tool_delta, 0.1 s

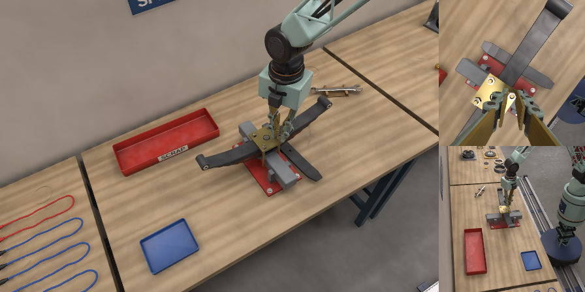R 122 775 635, 0 100 0, 82 0 -58, 18. Base. Camera 960, -7 79 61, 100 9 0

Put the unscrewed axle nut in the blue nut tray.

R500500494500500500482 B500500500
